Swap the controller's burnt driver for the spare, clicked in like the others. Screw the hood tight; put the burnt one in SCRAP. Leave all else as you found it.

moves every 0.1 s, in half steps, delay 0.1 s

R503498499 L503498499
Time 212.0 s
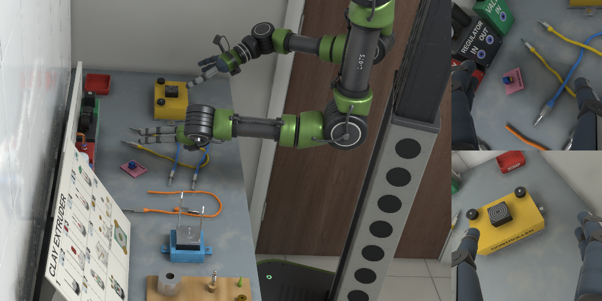C538 R511799731423562515526510596126t500425646i512574647m488574647e630739699 L493799643440563549580543542126t500575645i512426647m488426647e597740599

R503494499 L503492499
R503480499e500482500 L503480499e500482500
R502464501e500464500 L501464498e500464500
R502454501e499452502 L501456498e498452499
R502460501e497458501 L503460499e498458499
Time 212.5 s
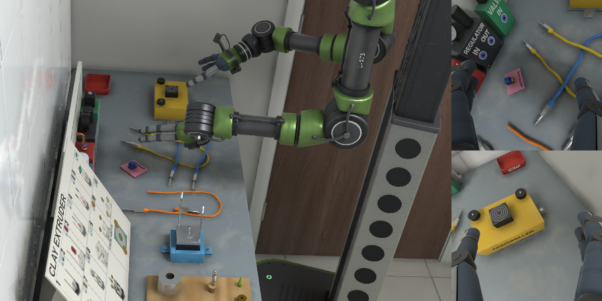C538 R511796731423562515526510596126t500425646i512574647m488574647e630735699 L493796643440563549580543542126t500575645i512426647m488426647e597736599

hold
R501488498 L502488501
hold
hold
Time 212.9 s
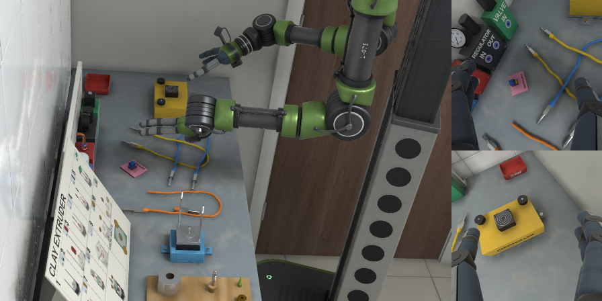C538 R511792731423562515526510596126t500425646i512574647m488574647e629732699 L493792643440563549580543542126t500575645i512426647m488426647e597733599

hold
R503474499 L511476474504490496500
R496448498501498498500 L519454445507478490500
R473424491503494486500 L529430414512464484500
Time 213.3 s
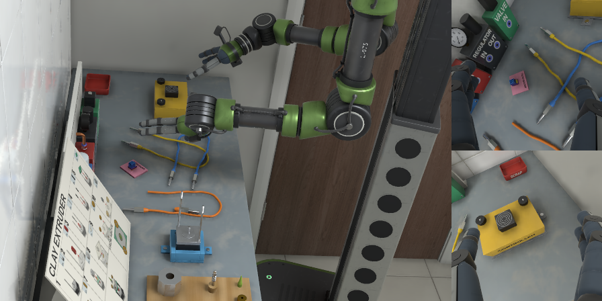C538 R511789731423562515526510596126t500425646i512574647m488574647e630732698 L494790640439564548579541546126t500575645i512426647m488426647e599733600

R446414482504490470500 L536416397516458481500
R417414474503484457500 L537410389516452481500
R402420472503482448500 L536406386518450482500
R404432472503482450500 L537406385517450484500
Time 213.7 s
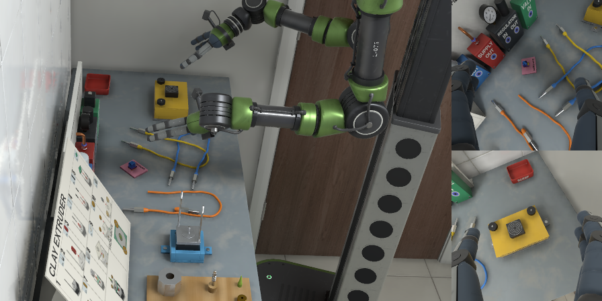C538 R499776727437577510519503598126t500425646i512574647m488574647e620733705 L500775621435567537567527569126t500575645i512426647m488426647e608732603

R418446477502484456500 L538406383519450485500
R447464485501488471500 L540412379519448485500
R473478491 L542418376520444483500
R494488495501498494500 L545436368518440478500
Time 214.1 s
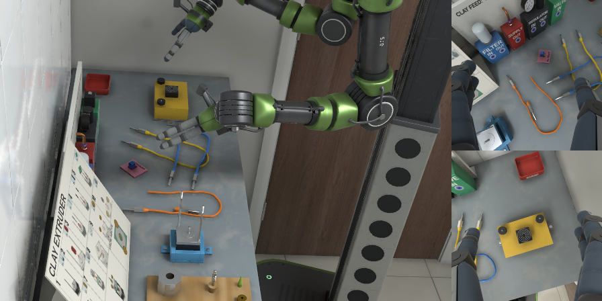C538 R490771725449586507514500599126t500425646i512574647m488574647e603733712 L504763605433569527550515585126t500575645i512426647m488426647e611730610

L546452362517436475500
L546470358514432471500
L545480355512430470500
R500500500 L544486354509428473500
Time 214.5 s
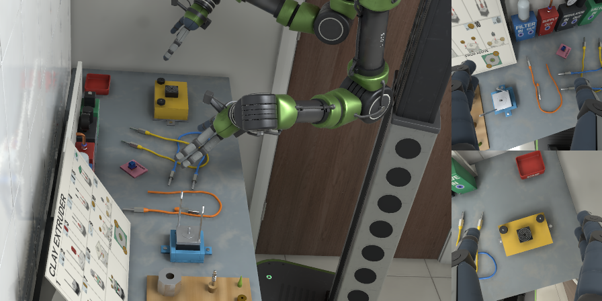C538 R490770725450586507514500599126t500425646i512574647m488574647e602733712 L512756580438578508514501599126t500575645i512426647m488426647e607731615

L544488354508426475500
L544488352505424480500
L546488353504422484500
L547490351502420487500
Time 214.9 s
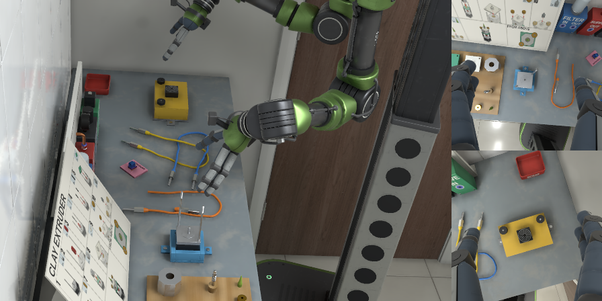C538 R490770725450586507514500599126t500425646i512574647m488574647e602733712 L518755557448584488475498597126t500575645i512426647m488426647e601732615

L546490353499420493500
L544490352497420496500
L544490354496422500500
L542490362494428504500
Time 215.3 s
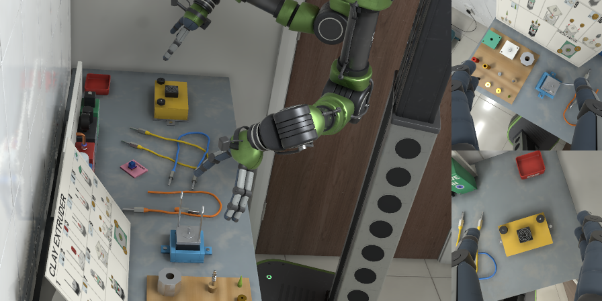C538 R490770725450586507514500599126t500425646i512574647m488574647e602733712 L524754537457585470442500581126t500575645i512426647m488426647e596732612

L538492378492436507500
L527494415493454505500
L517496453
L508498479
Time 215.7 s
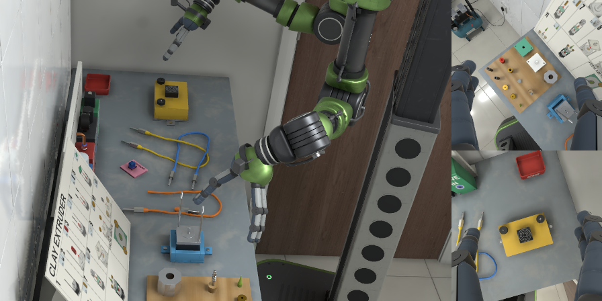C538 R490770725450586507514500599126t500425646i512574647m488574647e602733712 L529753522466583457421500562126t500575645i512426647m488426647e594733610

hold
hold
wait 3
R504498500
L504498502
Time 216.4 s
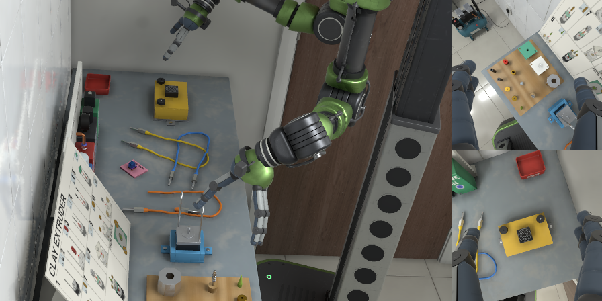C538 R490770725450586507514500599126t500425646i512574647m488574647e602733712 L529753521466583456420500561126t500575645i512426647m488426647e594733610

hold
hold
hold
B501500500
B508502500
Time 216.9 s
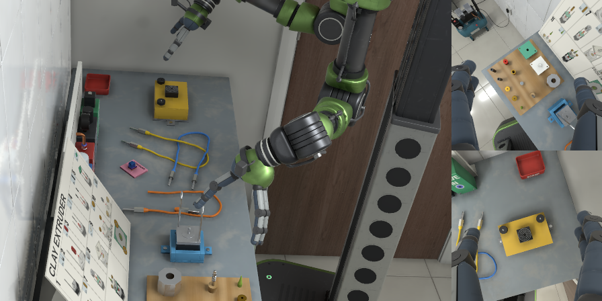C538 R490770725450586507514500599126t500425646i512574647m488574647e602733712 L529752521466583456420500561126t500575645i512426647m488426647e594733610

B520505500
B529508499
B527507499
B516504500
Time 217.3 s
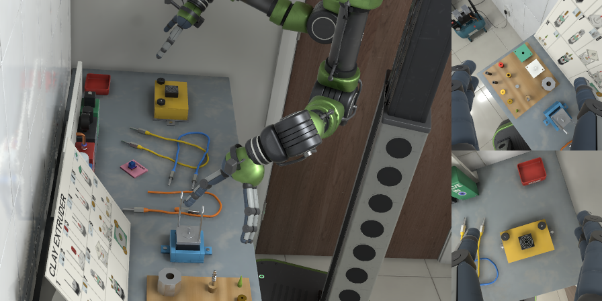C538 R481770725450586507514500599126t500425646i512574647m488574647e593733711 L519752521466583456421500561126t500575645i512426647m488426647e584733610

hold
hold
hold
hold
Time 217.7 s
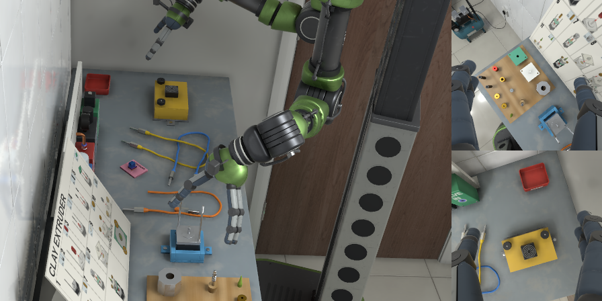C538 R481769724450586507514500599126t500425646i512574647m488574647e592733711 L520752520466583456420500561126t500575645i512426647m488426647e583733610

hold
hold
hold
hold
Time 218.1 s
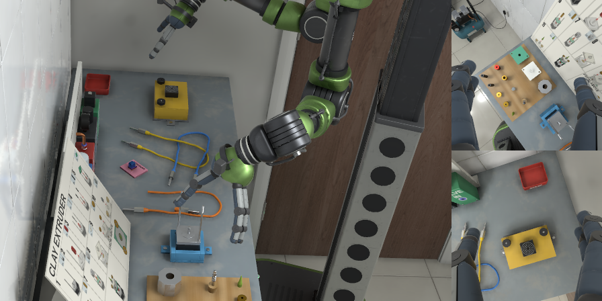C538 R479770725450586507514500599126t500425646i512574647m488574647e591733711 L518753521466583456420500561126t500575645i512426647m488426647e583733610

hold
hold
hold
hold
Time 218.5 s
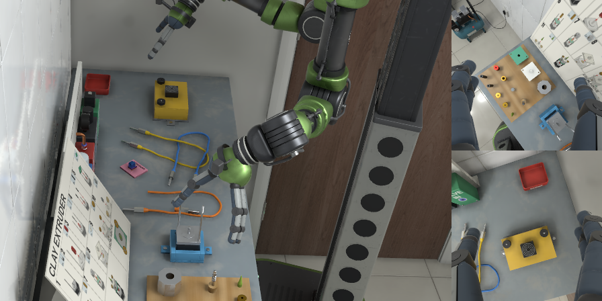C538 R480770725450586507514500599126t500425646i512574647m488574647e591733711 L519752520466583456420500561126t500575645i512426647m488426647e583733610

hold
R501518489493512492500t500502500i500498500m500498500
R506534479487522485500t500511500i500489500m500489500
R511548470482532478500t500512500i500488500m500488500
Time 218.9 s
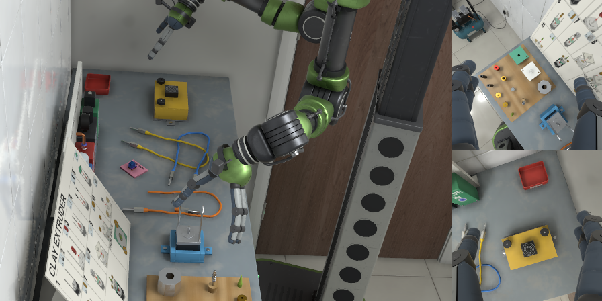C538 R480773723455589507520503598119t500431646i512567647m488567647e591733711 L518753521466583456420500561126t500575645i512426647m488426647e583733610

R514552467481536475500t500511500i500489500m500489500
R512554466481540475500t500510499i500490499m500490499
R511554465482540473500t500511500i500489500m500489500
R511556465484542474500t500511500i500489500m500489500
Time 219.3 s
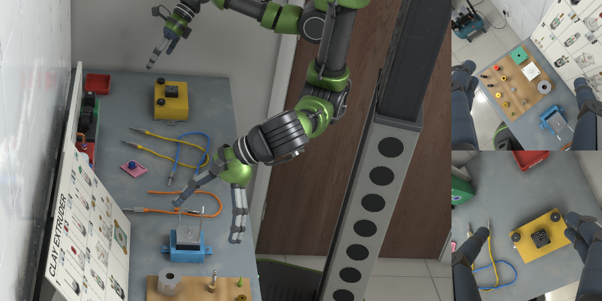C538 R482782717469595506541508591092t500444646i512554647m488554647e591733711 L518752520466583456420500561126t500575645i512426647m488426647e583733610

R511556465485542472500t500512500i500488500m500488500
R511556465487542473500t500511500i500489500m500489500
R511556465488542474500t500511500i500489500m500489500
R511556465491542473500t500511500i500488500m500488500
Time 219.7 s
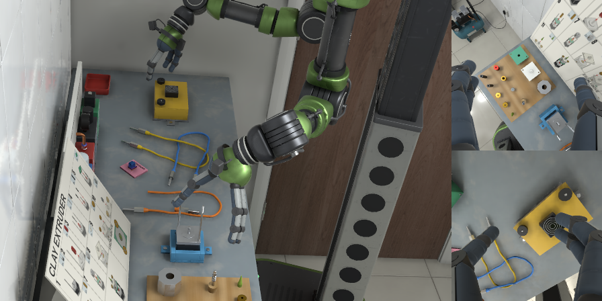C538 R483791712484599504561507579067t500457646i512541647m488541647e589732710 L518753520466583456420500561126t500575645i512426647m488426647e583733610

R511556465493542474500t500512500i500488500m500488500
R511556465494542472500t500512500i500488500m500488500
R510552467495540475500t500512500i500488500m500488500
R508538475497530483500t500506499i500495499m500495499
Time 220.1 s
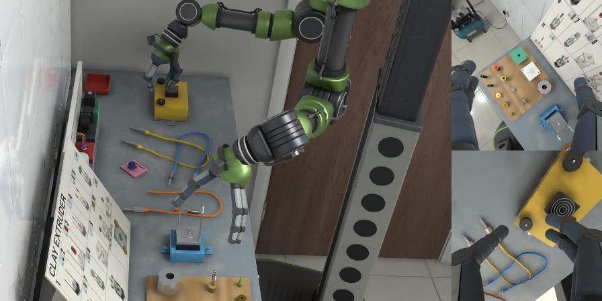C538 R485800707500600502577499563039t500471646i512528647m488528647e585732709 L518753520466583456420500561126t500575645i512426647m488426647e583733610

Rt500521493i500483496m500483496
Rt500504499i500497499m500497499
Rt500520493i500484496m500484496
Rt500493503i500504502m500504502
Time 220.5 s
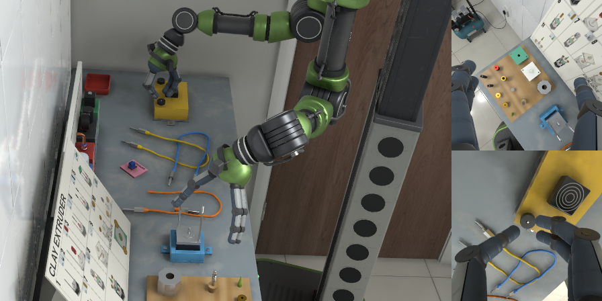C538 R486802705502600502581497559020t500482643i512519645m488519645e584732709 L518753520466583456420500561126t500575645i512426647m488426647e583733610

hold
R502500501
R501508503501500498500
R501518503
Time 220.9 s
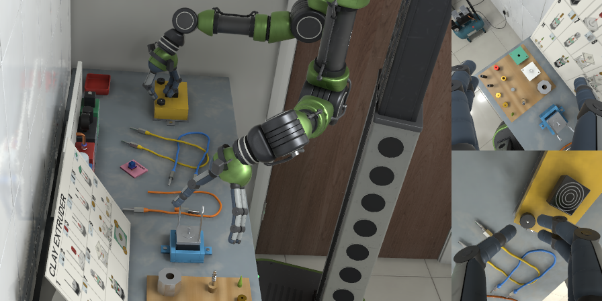C538 R486802705502600502581497559030t500476645i512523647m488523647e584732709 L518753520466583456420500561126t500575645i512426647m488426647e583733610

R503526504
R503528504
R501524503498500499500
R502518501
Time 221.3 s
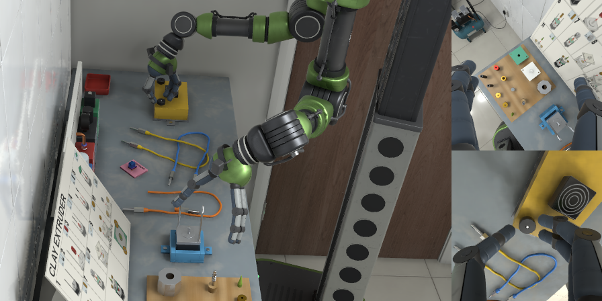C538 R485806706503600502581496559030t500476645i512523647m488523647e582731709 L518753520466583456420500561126t500575645i512426647m488426647e583733610

hold
R504506500
hold
R502500501
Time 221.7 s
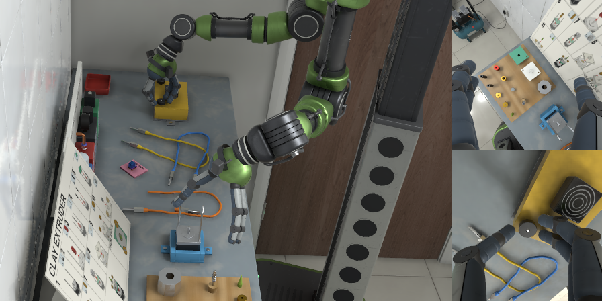C538 R486807706504600502580496559030t500476645i512523647m488523647e582731709 L518753520466583456420500561126t500575645i512426647m488426647e583733610

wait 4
R503498499501500503500t500504500i500495500m500495500
R503498499501498503500
Rt500505500i500495500m500495500
R502498501500496500500t500505500i500495500m500495500
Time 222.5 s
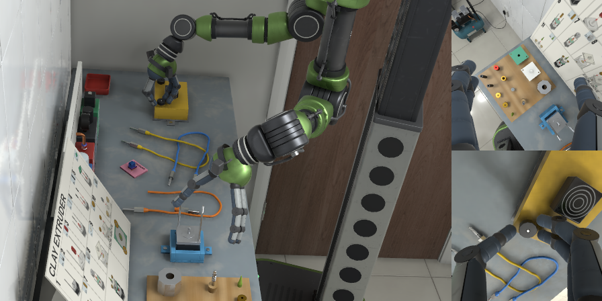C538 R486807706503600502580497560023t500479645i512519647m488519647e582731709 L518753520466583456420500561126t500575645i512426647m488426647e583733610

R502500501500492500500t500504500i500495500m500495500
R502500501500486500500t500501500i500499500m500499500
R502500501500476500500t500517492i500487494m500487494
R503498499500464500500t500532481i500474487m500474487
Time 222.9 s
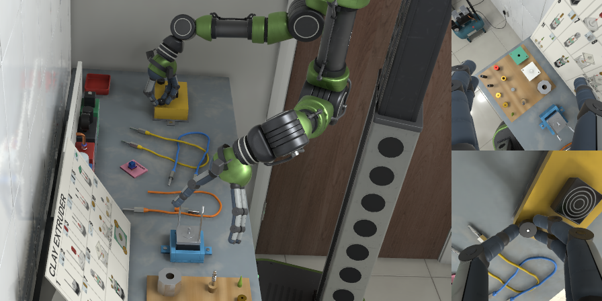C538 R486807706503600502577496563018t500481646i512517647m488517647e581731709 L518753520466583456420500561126t500575645i512426647m488426647e583733610

R503498499500448500500t500538475i500469483m500469483
R503496499500430500500t500538474i500468482m500469483
R504496500500404500500t500538473i500466481m500468482
R504494500499378502500i500466480
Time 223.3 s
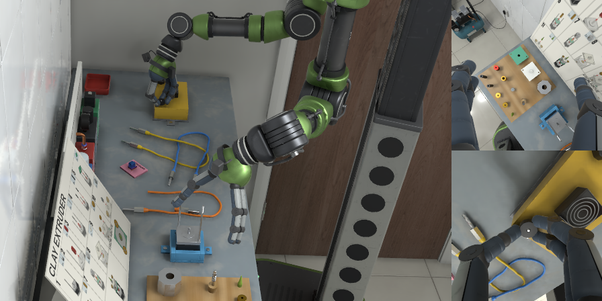C538 R486808705502600504551496586012t500485643i512515646m488514645e577730710 L518753520466583456420500561126t500575645i512426647m488426647e583733610

R504494500497360501500
R504494500497352501500
R504494502498348499500
R504494502498348499500
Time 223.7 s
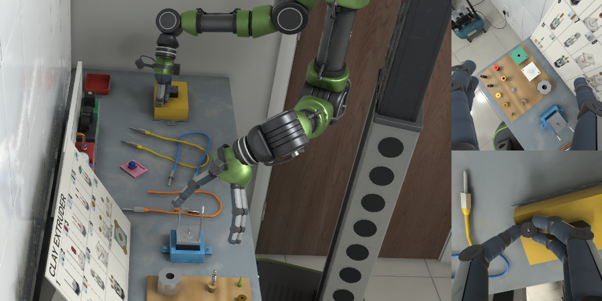C538 R486808705499600504489495599012t500485643i512515646m488513645e566726712 L518753520466583456420500561126t500575645i512426647m488426647e583733610

R504494502499346497500
R504494502499346497500
R503494504499346497500
R503494504499346497500
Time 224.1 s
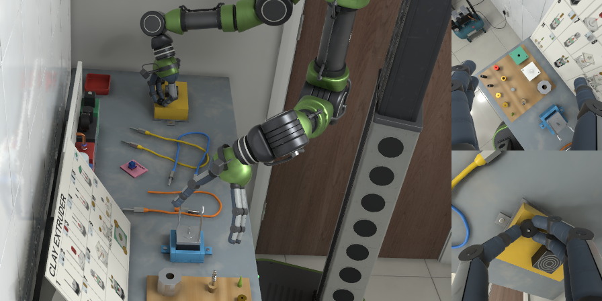C538 R487808706496600502415495552012t500485643i512515646m488514645e555720710 L518753520466583456421500561126t500575645i512426647m488426647e583733610

R503494504500346496500
R501494503502346496500
R501494503502346496500
R501494503503346499500
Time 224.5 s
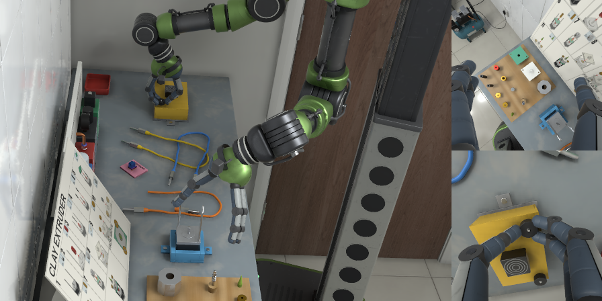C538 R486808706496600499401496484012t500485643i512515646m488513645e552719706 L518753521466583456420500561126t500575645i512426647m488426647e583733610

R501494503503346499500
R499494502503346499500
R500494500503346499500
R500494500503346499500
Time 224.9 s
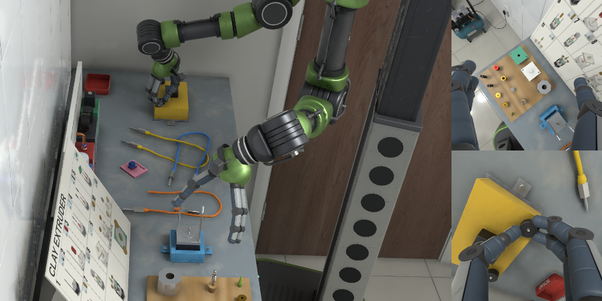C538 R486808707498600496444495418012t500485643i512515646m488513645e560723703 L518753521466583456420500561126t500575645i512426647m488426647e583733610

R500494500504346502500
R500494500504346502500
R501494498504346502500
R501494498504348502500
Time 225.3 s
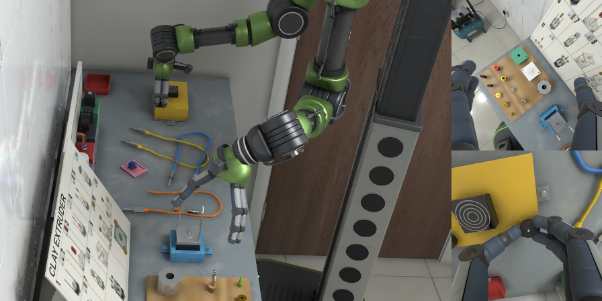C538 R485808707502600495521495402012t500485643i512515646m488513645e573729704 L518753521466583456420500561126t500575645i512426647m488426647e583733610

R503494499503366504500
R503494499503390504500
R504494500502428505500 L504498500
R504494500501460503500
